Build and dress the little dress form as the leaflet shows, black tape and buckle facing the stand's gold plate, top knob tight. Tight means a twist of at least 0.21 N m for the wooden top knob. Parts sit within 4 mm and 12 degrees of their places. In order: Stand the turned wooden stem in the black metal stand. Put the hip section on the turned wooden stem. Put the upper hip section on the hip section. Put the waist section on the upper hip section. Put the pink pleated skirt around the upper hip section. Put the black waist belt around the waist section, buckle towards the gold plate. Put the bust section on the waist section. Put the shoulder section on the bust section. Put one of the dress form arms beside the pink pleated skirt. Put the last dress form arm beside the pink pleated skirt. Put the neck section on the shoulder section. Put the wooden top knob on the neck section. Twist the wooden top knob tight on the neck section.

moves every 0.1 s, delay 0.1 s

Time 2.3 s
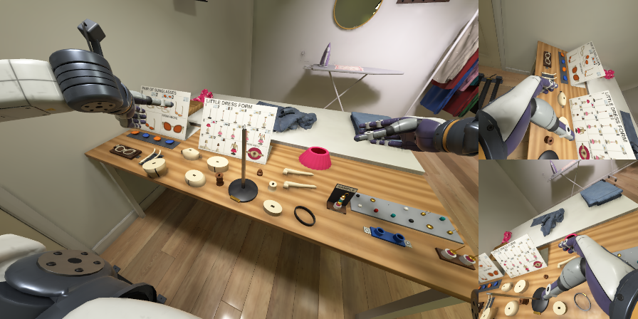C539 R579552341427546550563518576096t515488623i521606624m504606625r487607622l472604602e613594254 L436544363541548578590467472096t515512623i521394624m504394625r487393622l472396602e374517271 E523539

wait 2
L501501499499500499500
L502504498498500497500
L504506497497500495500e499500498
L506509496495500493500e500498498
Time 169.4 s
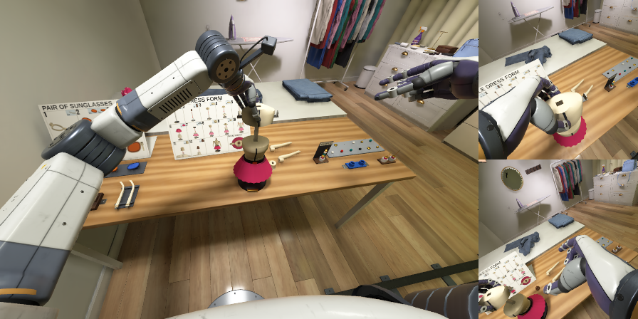C546 R583537345434557549560500580057t515498625i515596626m506544574r490540566l479539560e638549238 L512564366543590496496498400058t515493624i520420625m504419625r487423621l472424609e422554309 E492546

L500509500
L500504500
Li500516498m500509498r501503500
hold
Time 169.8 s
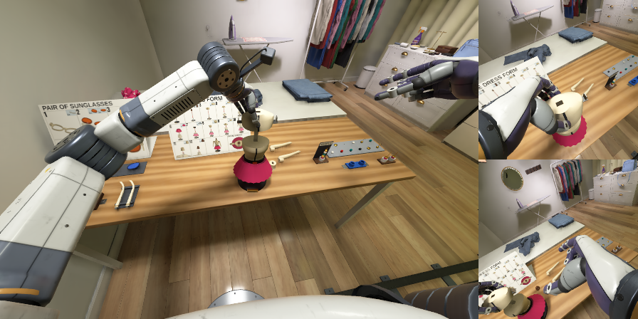C546 R583537345434557549560500580057t515498625i515596626m506544574r490540566l479539560e638549238 L512568366543590496496498400058t515493624i520421625m504419625r487423621l472424609e421557309 E492546

hold
L500516501
L500531501500501501500
L500538501
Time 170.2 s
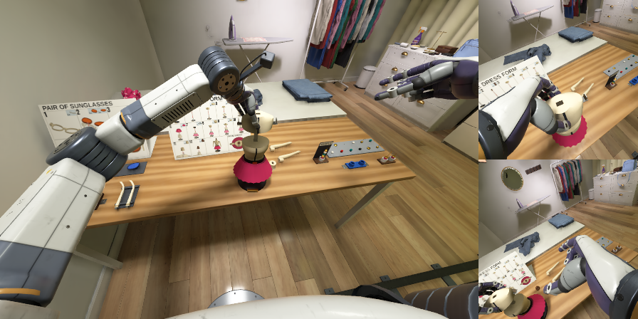C546 R583537345434557549560500580057t515498625i515596626m506544574r490540566l479539560e638549239 L512572366543590496496498400058t515493624i521421626m504419625r488423622l472424609e421558309 E492546

L500531501500501500500e495514497
L500525500
L500519500501501500500
L500510500
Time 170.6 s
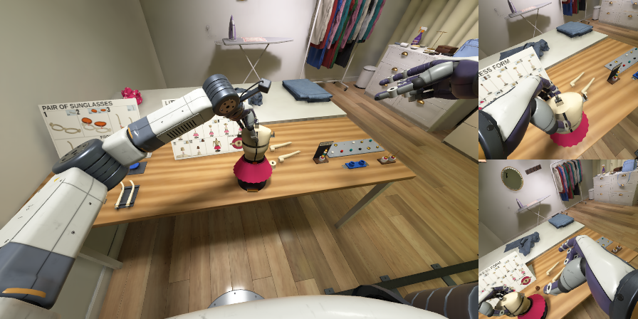C546 R583537345434557549560500580057t515498625i515596626m506544574r490540566l479539560e638549238 L513584366542591495495498400058t515493624i521421626m504419625r488423622l472424609e419565308 E492546

L500504500
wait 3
Lt500484499i500508499m500505499r500502500
Lt499500500i500501500m500501500r500500501
L500501500500500500500t500502500i500498500m500498500r500498500l500498500
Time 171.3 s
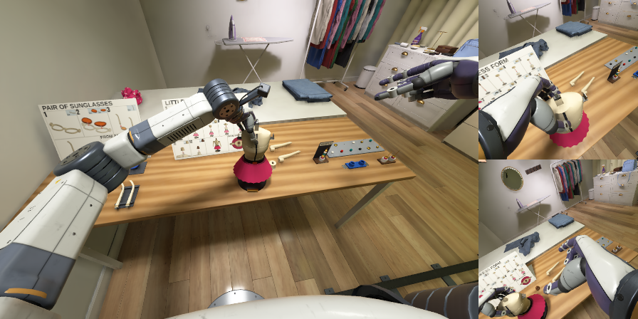C546 R583537345434557549560500580057t515498625i515596626m506544574r490540566l479539560e638549238 L512586366542591496494498400059t515494624i521420626m504419625r488423622l472424609e419566307 E492546

Lt500504500i500496500m500496500r500496500l500495500
Lt500508500i500487500m500488500r500484499l500487500
Lt499510500i500484500m500487500r500483500l500482497
Lt500504500i500490500
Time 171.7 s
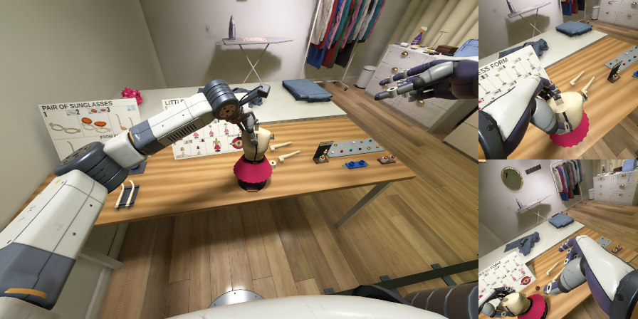C546 R583537345434557549560500580057t515498625i515596626m506544574r490540566l479539560e638549238 L512586366542591495494498400071t515499624i521414626m504414625r487416622l472416610e419566307 E492546

hold
L498493501t500498500l500498499
L495481501t500499500
L490467502
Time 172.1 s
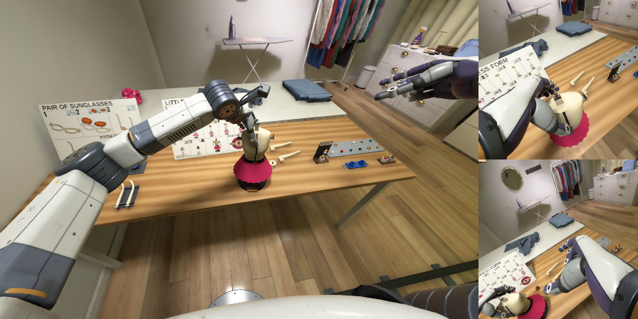C546 R583537345434557549560500580057t515498625i515596626m506544574r490540566l479539560e638549238 L512585366542591495494498400084t515503624i521404626m504404625r488404622l472404607e419566307 E492546

L487457501
L488461501
L494479500
hold
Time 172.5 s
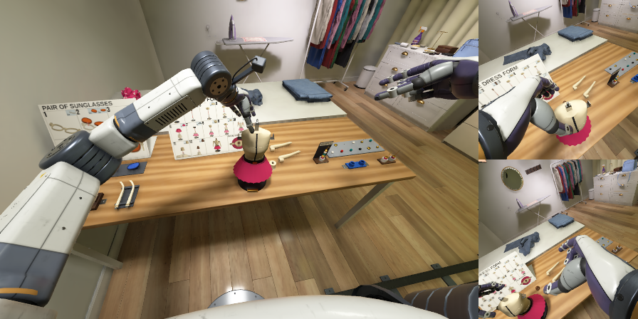C546 R583537345434557549560500580057t515498625i515596626m506544574r490540566l479539560e638549238 L508571366542591496494498400084t515503624i521404626m504404625r488404622l473405607e417559308 E492546

hold
hold
L500500500
R499500500
R498500501500499499500
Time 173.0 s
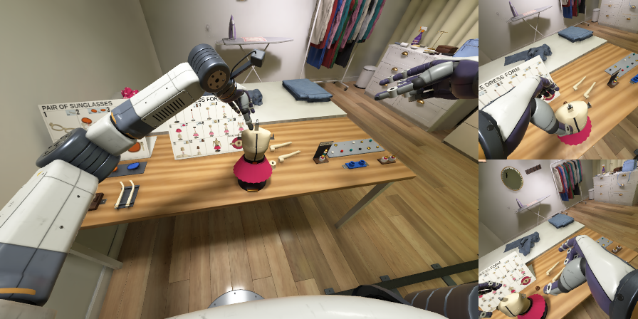C546 R583537345434557549560500580057t515498625i515596626m506544574r490540566l479539560e638549238 L508569366542591496494498400084t515503624i521404626m504404625r488404622l473405607e417558308 E492546

R495501502500498498500
R492502503500497498500
R489503504500496497500
R486503504500495496500e499495511
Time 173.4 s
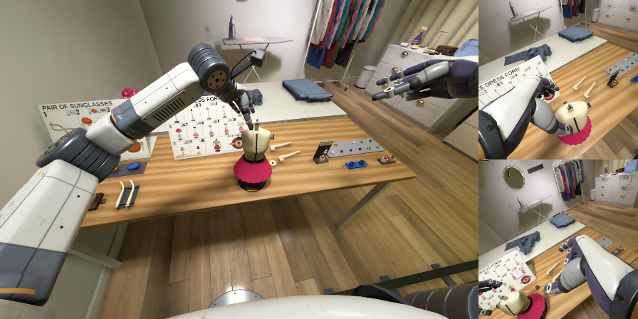C546 R581537345434559547558499582057t515498625i515596626m506544574r490540566l479539560e638549240 L508569366542591496494498400084t515503624i521404626m504404625r488404622l473405607e417558308 E492546

R484504505499494495500e500494511
R481505506499493495500e499494516
R478507506500492495500e499498518
R477508506500491495500e498499518
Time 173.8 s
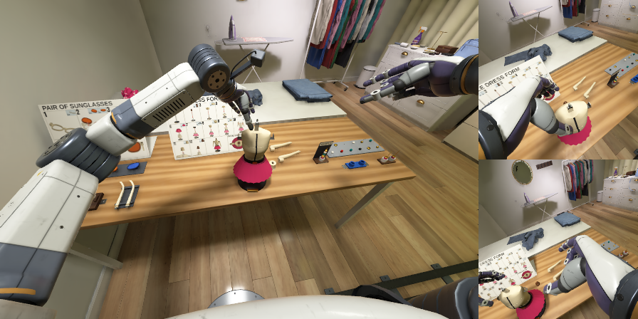C546 R575539347434563541551496586057t515498625i515596626m506544574r490540566l479539560e638547245 L508569366542591496494498400084t515503624i521404626m504404625r488404622l473405607e417558308 E492546

R475510506500490496500e498501520
R474511506499490496500e497504523
R473512506500489497500
R473514505500489497500
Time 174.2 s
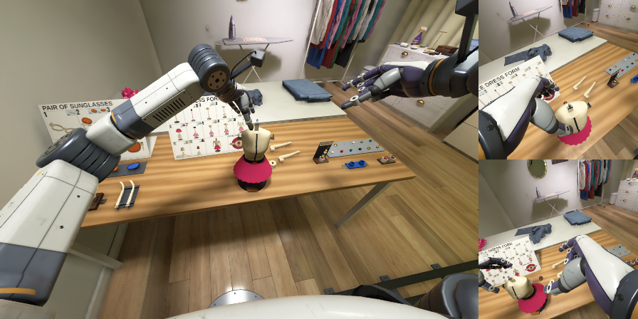C546 R565543349434567532539494592057t515498625i515596626m506544574r490540566l479539560e637548254 L508569366542591496494498400084t515503624i521404626m504404625r488404622l473405607e417558308 E492546

R473515504500489498500e496512522
R474516502500489499500
R476517502500489501500
R479518501500490502500
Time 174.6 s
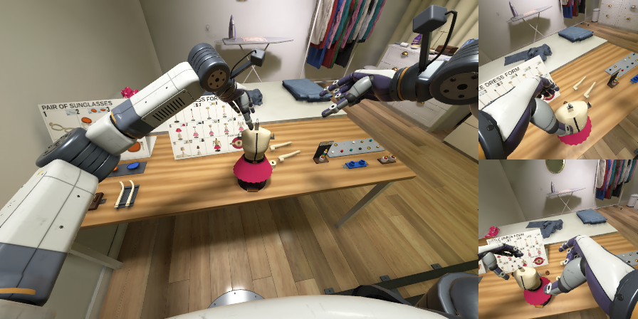C546 R554549350432570522523493597057t515498625i515596626m506544574r490540566l479539560e636551262 L507569366542591496494498400084t515503624i521404626m504404625r488404622l473405607e417558308 E492546

R483518500500491503500
R487519500500492503500
R490520500500493504500
R494520500500495505500e497535503
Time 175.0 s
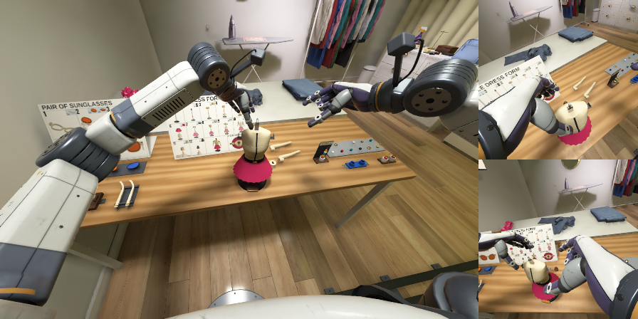C546 R546556350427567512511493599057t515498625i515596626m506544574r490540566l479539560e635553265 L508569366542591496494498400084t515503624i521404626m504404625r488404622l473405607e417558308 E492546

R499521499500497505500e485581513 Le499497500
R505522500500498506500e480594509
R516526501500501508500e480589493
R528540499498504509500e482585476
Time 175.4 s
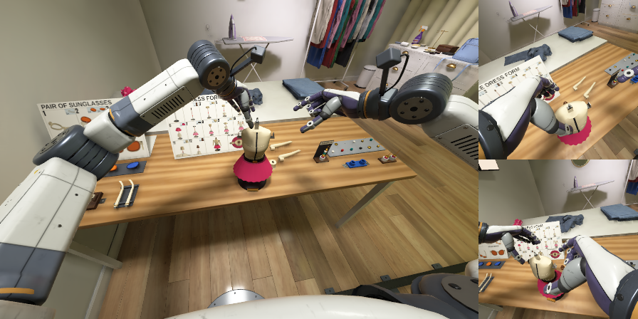C546 R541560350424565507503493600057t515498625i515596626m506544574r490540566l479539560e633564269 L508568366542591496494498400084t515503624i521404626m504404625r488404622l473405607e417556307 E492546

R534539498498506508500
R532534496498506506500
R524525495499505503500
R522523495499505502500
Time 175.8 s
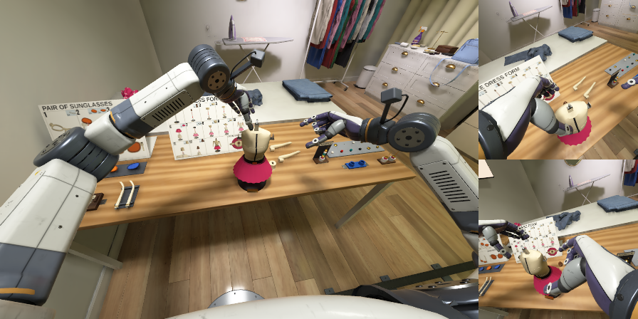C546 R551574349418557510509495600057t515498625i515596626m506544574r490540566l479539560e627590259 L507569366542591496494498400084t515503624i521404626m504404625r488404622l473405607e416557308 E492546

R524523494499506501500e495517471
R525522493499506501500e496512471
R525521492498506500500e497509472
R524520492498506499500e495508474
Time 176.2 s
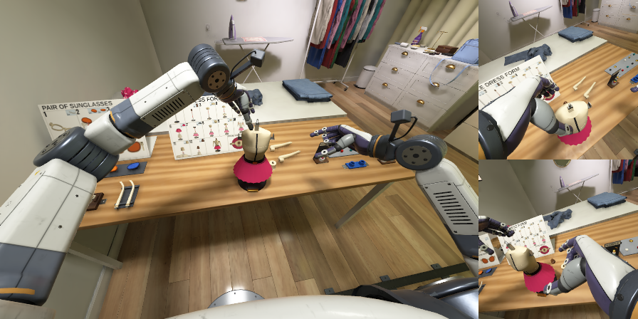C546 R561583347418555516517497599057t515498625i515596626m506544574r490540566l479539560e625597247 L508569366542591496494498400084t515503624i521404626m504404625r488404622l473405607e417557308 E492546

R523518491498506499500e495506476
R520515492499505499500e496505478
R518512492499504499500e497503482
R515510493499504499500e498501485
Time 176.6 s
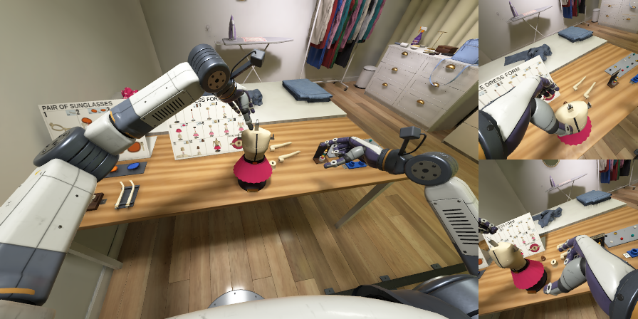C546 R570590344420556521524499597057t515498625i515596626m506544574r490540566l479539560e623600237 L508569366542591496494498400084t515503624i521404626m504404625r488404622l473405607e417557308 E492546

R512508494499503499500
R508506496499502499500
hold
R501501500
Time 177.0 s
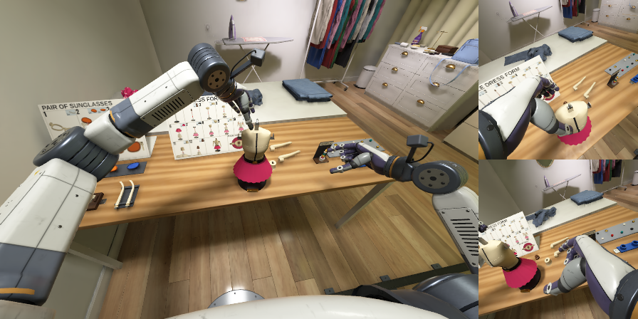C546 R576594342421557524529500596057t515498625i515596626m506544574r490540566l479539560e622601232 L508569366542591496494498400084t515503624i521404626m504404625r488404622l473405607e417557308 E492546

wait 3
Rt500499500i501502500m500500505
Rt500496500i504505500m499506525
Rt500493499i507508499m499530544
Rt500492498i507507498m500553541
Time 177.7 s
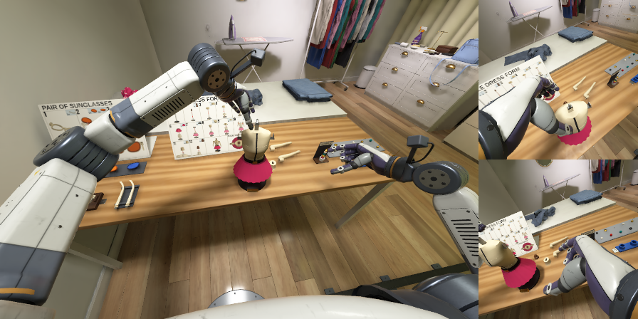C546 R576594341422557524529500596060t515496625i517599626m505544584r490540566l479539560e622601232 L508569366542591496494498400084t515503624i521404626m504404625r488404622l473405607e417557308 E492546

Ri503504499m501549523
Ri502502499m501530504
Rm501515500
hold
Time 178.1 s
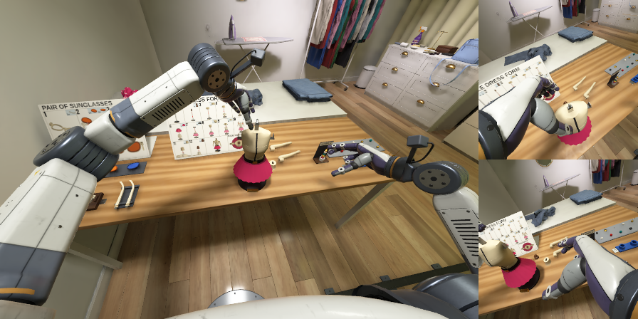C546 R576594341422557524529500596096t515488623i523606624m506598625r490540566l479539560e622601232 L508569366542591496494498400084t515503624i521404626m504404625r488404622l473405607e417557308 E492546

Ri500503499
hold
hold
L479497495500498498500
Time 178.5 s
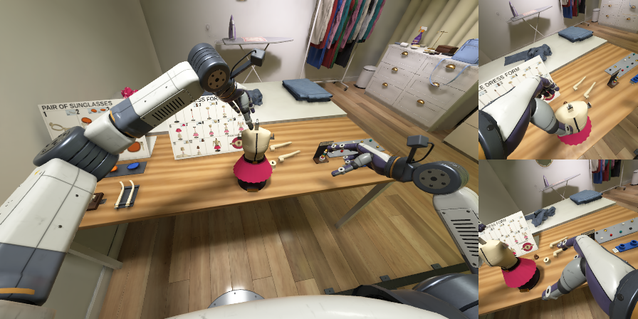C546 R576594341422557524529500596096t515488623i524604625m507606625r490540566l479539560e622601232 L508569366542591496494498400084t515503624i521404626m504404625r488404622l473405607e417557308 E492546

R500501503500500499500t500511502i500494501m500494500 L458494489500496496500
R495504521498497494500t500518502i500488501m500488500 L443497484500494495500
R490507540497493489500t500516501m500488500 L444502482500494495500
R490511547497491486500t500511500i500495498m500488500 L451508485499494496500
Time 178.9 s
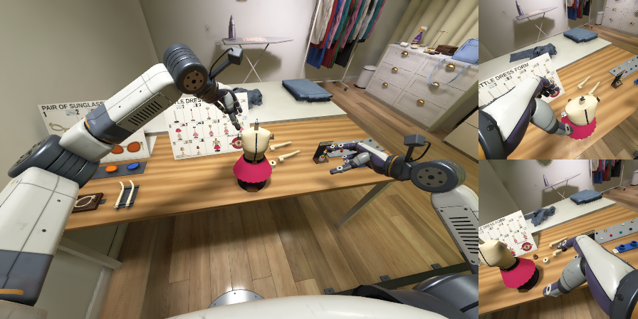C546 R575595345423560522527500596086t515498624i523597627m506600625r490540566l479539560e624599236 L494567363546589498499499400084t515503624i521404626m504404625r488404622l473405607e405560303 E492546

R490514543497492486500t500512500i500493499m500488500 L457508487499495496500e459510471
R490514536498493487500t500514500i500490500m500488500 L461507486500495496500
R492513531499494487500t500513500i500488500m500488500 L460507484501495496500
R492513529499494487500t500504500i500489500m500488500e487508540 L461508485500495495500
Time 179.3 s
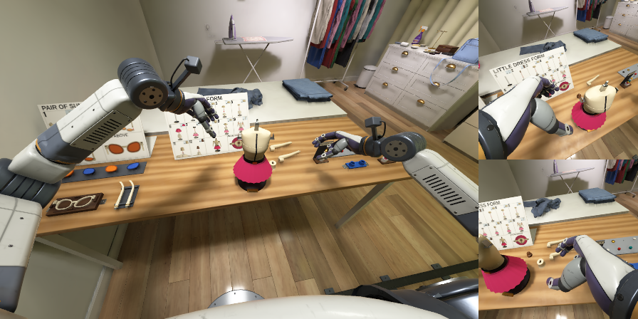C546 R571601361433574510516500599055t515514625i523586626m506584625r490540566l479539560e631582256 L476570357551586502507499400084t515503624i521404626m504404625r488404622l473405607e388565291 E492546

R490513531499493486500t500502500i500489500m500495500e477524543 L458510485500494495500
R488515534499491484500t500502500i500495500m500495500 L453512483501493494500
R488514535499490483500t500501500i500499500m500498500 L449514480501492494500
R487513533500490482500t501511498i500495499m500493498r500500498l500500499 L447514478501491493500
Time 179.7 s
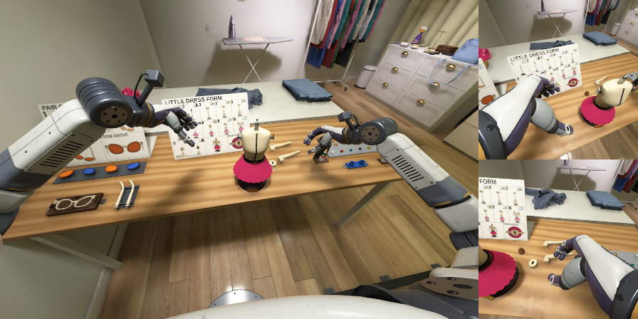C546 R568606373448586503505500600038t515521625i523573626m506574625r490540566l479539560e624587274 L459574350557582508515499401084t515503624i521404626m504404625r488404622l473405607e374569275 E492546

R487513533501490482500t501505499i500496499m500498499r500500499 L448516477502491493500
R488514533502490482500t500499500i500499500m500501500r500500501l500499500 L449517477502491492500e472487430
R488514534502490482500m500503501r500500501l500500501 L450519476503490492500
R488515535503490482500 L451520475503489491500
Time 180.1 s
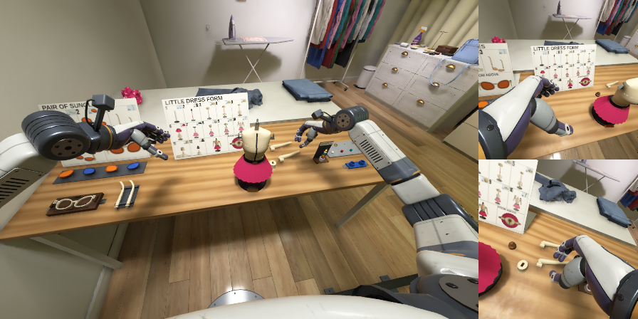C546 R564612387471596497490500600029t515526624i523570625m506570624r490540565l479539559e612590291 L438580342563575518528499404084t515503624i521404626m504404625r488404622l473405607e361569249 E492546

R487516538504490482500 L452523473504487491500
R486518540504490482500 L454526473505486490500
R486518541504491484500 L463528475505487491500
R487519538504492486500 L476527479504490493500
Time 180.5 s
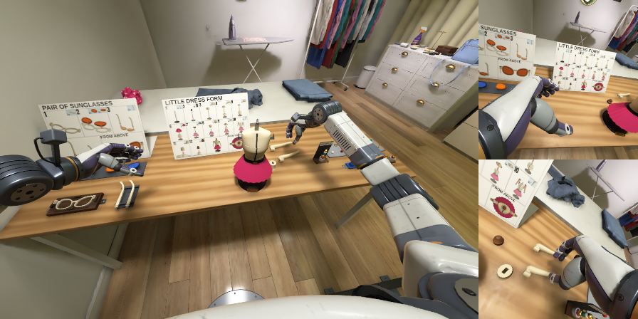C546 R560619402496600499476500597034t515523624i523571625m506571625r490540566l479539560e599588305 L419589332568566534544500410084t515503624i521404626m504404625r488404622l473405607e357554221 E492546

R489519535505494489500 L486525484503492494500
R490523532504495491500 L492519489502495496500
R492526529504496493500 L496509495
R495522520503497495500
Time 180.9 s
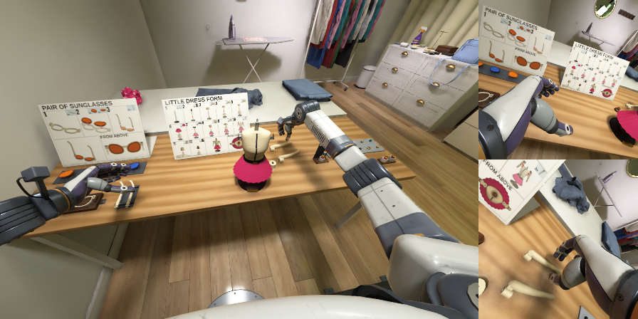C546 R556627417513599504466501594034t515523624i523571625m506571625r490540566l479539560e583585315 L411599325568558544554500416084t515503624i521404626m504404625r488404622l473405607e358547212 E492546

R498512509 L500501500500499500500
hold
L501499500
hold
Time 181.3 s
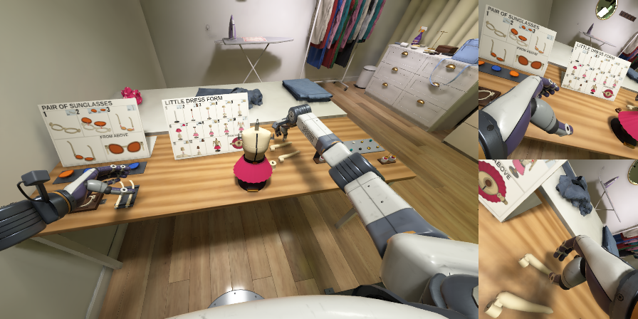C546 R555632422517598506464500593034t515523624i523571625m506572625r490540566l479539560e576584318 L411599325568558545555500417084t515503624i521404626m504404625r488404622l473405607e358547212 E492546

hold
hold
hold
R501502500
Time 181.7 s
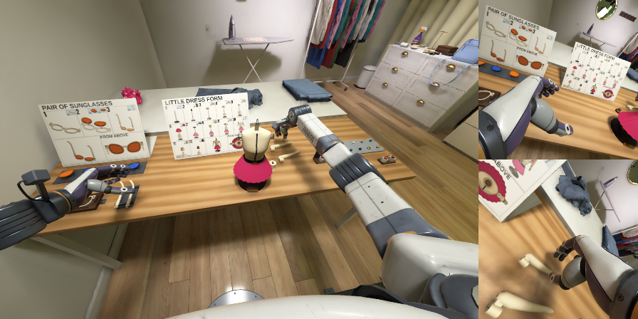C546 R555632422517598507464500593034t515523624i523571625m506572625r490540566l479539560e577584318 L411599325568558545555500417084t515503624i521404626m504404625r488404622l473405607e358547212 E492546

R502514501
R503526502
R504531502
R503526502
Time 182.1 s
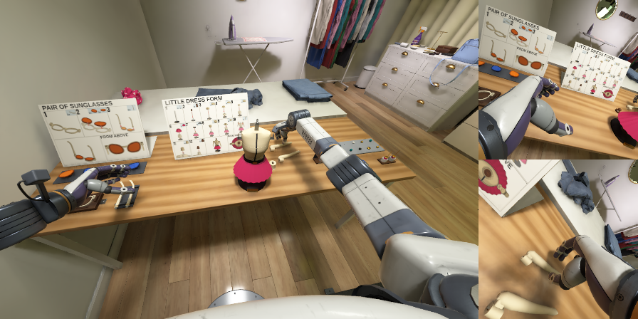C546 R556639423517598506464500593034t515523624i523571625m506572625r490540566l479539560e575586318 L411599325568558545555500417084t515503624i521404626m504404625r488404622l473405607e358547212 E492546

R503521501
R501516500
R501510500
hold
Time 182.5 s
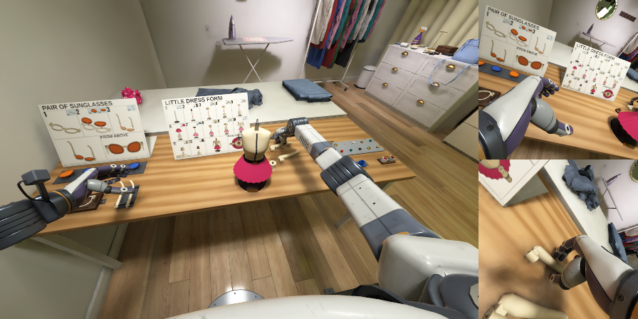C546 R557647423517598506464500593034t515523624i523571625m506572625r490540566l479539560e571587318 L411599325568558545555500417084t515503624i521404626m504404625r488404622l473405607e358547212 E492546

hold
Rt500505500i500495500m500495500
hold
Rt500505500i500495500m500495500
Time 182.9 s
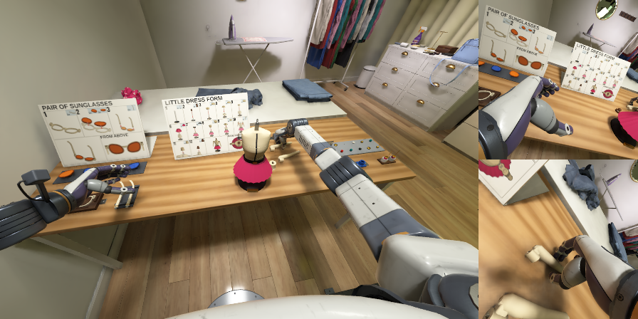C546 R557647423517598507464500593029t515525624i523568625m506569625r490540566l479539560e571587318 L411599325568558545555500417084t515503624i521404626m504404625r488404622l473405607e358547212 E492546

Rt500504500i500495500m500495500
Rt500504500i500495500m500495500
Rt500504500i500495500m500495500
Rt500504500i500495500m500495500
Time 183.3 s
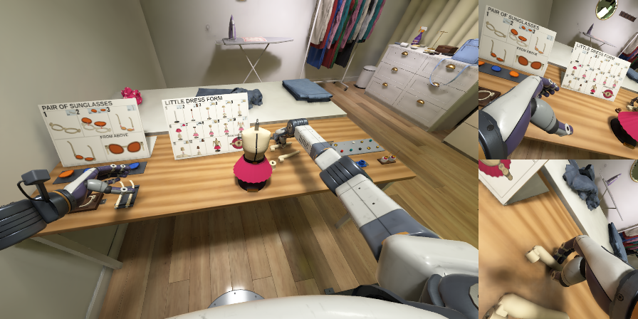C546 R557647423517598507464500593017t515530624i523562625m506563625r490540566l479539560e571587318 L411599325568558545555500417084t515503624i521404626m504404625r488404622l473405607e358547212 E492546

Rt500499500i500499500m500495500
Rm500498500
Rt501512497i499494498m500496498r500500499l500500499
Rt502523492i498489496m499493496r500500497l501500497
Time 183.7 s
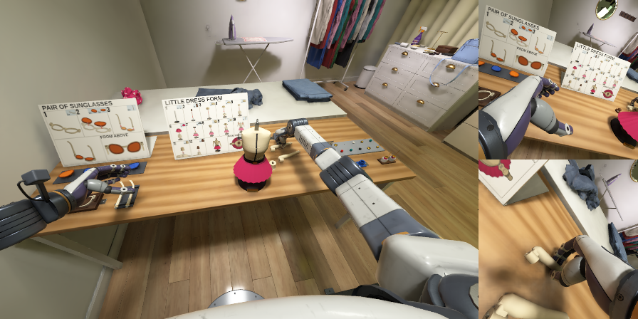C546 R557647423517598507464500593015t515529625i524561626m506559626r490540566l478539560e571587318 L411599325568558545555500417084t515503624i521404626m504404625r488404622l473405607e358547212 E492546

Rt503530488i498485495m499489494
Rr500500497l501500497
Rt503527489i498485494m499488494r500500497
Rr500500497l500500498
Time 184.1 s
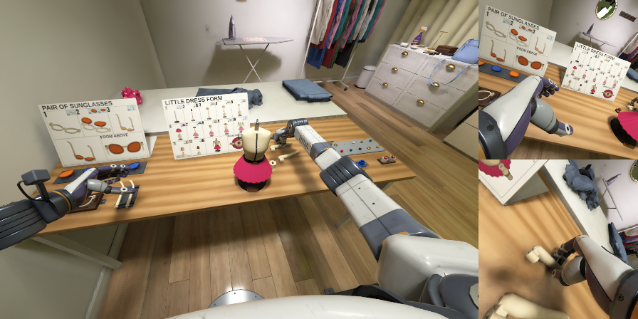C546 R557647423517598507464500593011t515533624i524560626m506559625r490540562l479539556e571587318 L411599325568558545555500417084t515503624i521404626m504404625r488404622l473405607e358547212 E492546

Rr500500497l500500498
hold
Rt504527489r500501497l500501498
R499493498
R498480495499502502500
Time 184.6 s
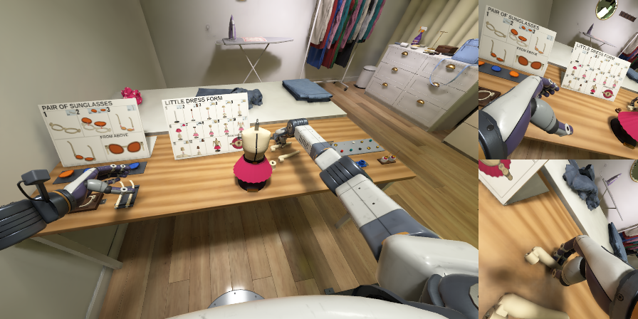C546 R557647423517598507464500593011t514533624i524559625m505558624r491540559l479540554e571587318 L411599325568558545555500417084t515503624i521404626m504404625r488404622l473405607e358547212 E492546

R496469488499506505500m500489495r499501499l500501498
R493464479499510510500e535505485
R493467473499513512500 Le499503498
R494473472499515514500r500501499l500501499
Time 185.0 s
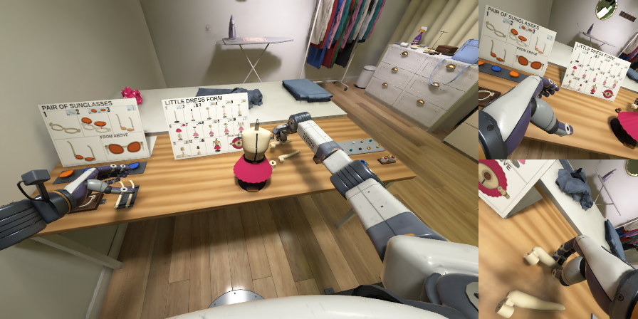C546 R555637418511599505471498596011t514533624i524559625m506558625r490541557l478541551e580589314 L411599325568558545555500417084t515503624i521404626m504404625r488404622l473405607e358547212 E492546

R495480474500516514500
R496483477501516515500
R497485478501516515500
R498487478502515514500
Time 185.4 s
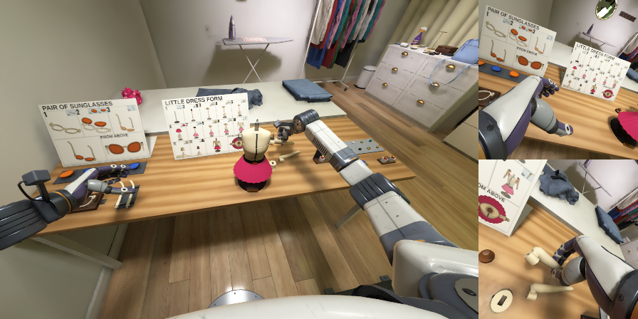C546 R552628408492600505493494600011t514533624i524559625m506558625r490542556l478542551e592593306 L411599325568558545555500417084t515503624i521404626m504404625r488404622l473405607e358548212 E492546

R498488479503515514500
R499488480503515514500
R500489481504515513500
R499489481505515513500
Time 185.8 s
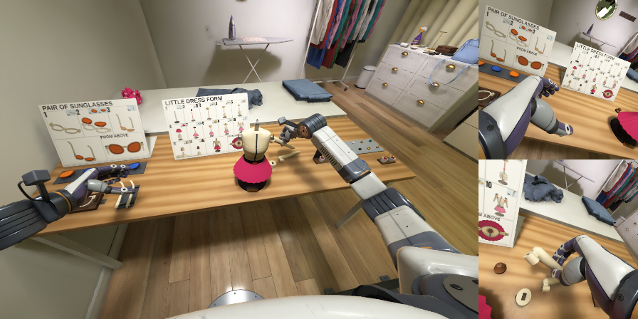C546 R551622399475596513516491598011t514533624i524559625m506558625r490542556l478542551e598599298 L411599325568558545555500417084t515503624i521404626m504404625r488404622l473405607e358548212 E492546

R499490482506515512500
R499490482507515512500
R498490483507515512500
R498490483508515512500
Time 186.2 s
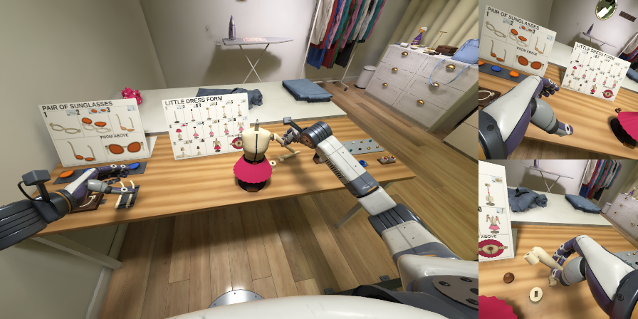C546 R550618392463589528538487592011t514533624i524559625m506558625r490542556l478542551e601604289 L411599325568558545555500417084t515503624i521404626m504404625r488404622l473405607e358548212 E492546

R497490483508515511500
R497490483509515510500t505528489i496485494r500501500
R496489483510516510500
R496490483510516509500e487520483
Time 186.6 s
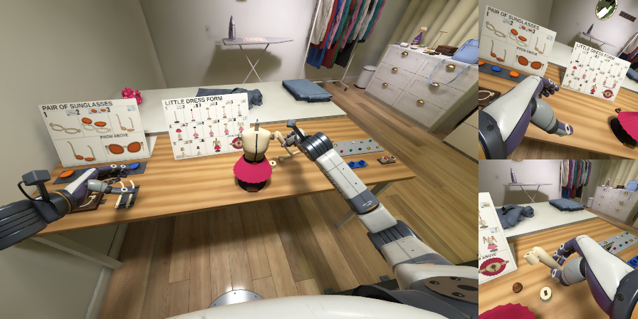C546 R549613386458578546559485579011t515533624i524559625m506558625r490542556l478542551e600612281 L411599325568558545555500417084t515503624i521404626m504404625r488404622l473405607e358548212 E492546

R494490483511515509500
R493489484511515508500
R493489484512515507500
R492488484512515506500
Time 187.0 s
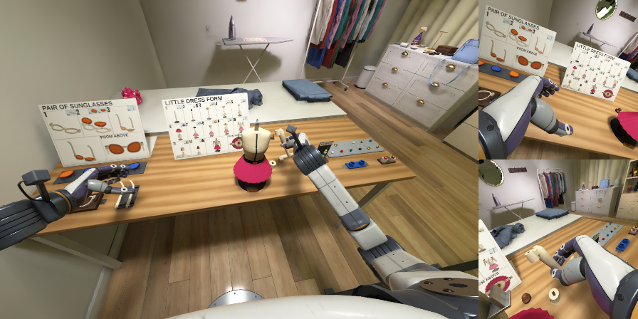C546 R547608380461564566577483562011t515533624i522559625m506558624r490543556l478542551e593620274 L411599325568558545555500417084t515503624i521404626m504404625r488404622l473405607e358548212 E492546

R491488483512515506500
R489487483513516506500e469517491
R488488484513516505500
R487488484514515504500
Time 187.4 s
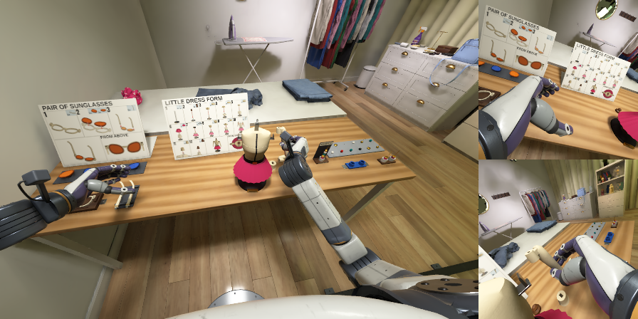C546 R544602374472548583589482541011t515533624i522559625m506558624r490543556l478542551e581628270 L411599325568558545555500417084t515503624i521404626m504404625r488404622l473405607e358548212 E492546

R487488484514515503500
R486488484513515502500
R486490485512514502500e476504501
R487495487510511501500e489500506
